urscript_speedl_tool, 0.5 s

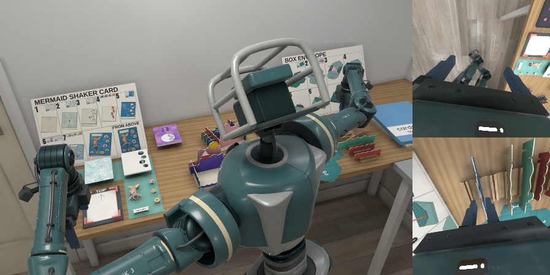R 562 908 1365, 0 100 -1, 27 0 -96, 20. L -342 705 611, 0 100 0, -9 -1 100, 110. Base. Camera 1005, -2 60 80, 100 4 0

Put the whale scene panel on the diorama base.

speedl(in_tool([0.002, -0.002, 0.073, 0.00, 0.00, 0.00]), a=5) # right
rq_move(208) # right
speedl(in_tool([0.000, 0.000, 0.000, 0.00, 0.00, 0.00]), a=5) # left
rq_move(0) # left
set_base([0.000, 0.000, 0.000])
